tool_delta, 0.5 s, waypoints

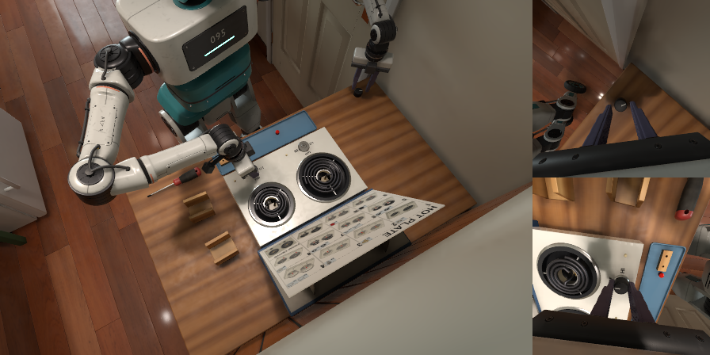R -61 936 408, 22 97 10, -46 1 89, 32. L 349 983 772, 0 100 0, 97 0 -23, 42. Base. Camera 1809, -1 93 38, 100 1 0

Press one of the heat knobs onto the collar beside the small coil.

R499500497499499500469 L499498513500500496500 B500500500
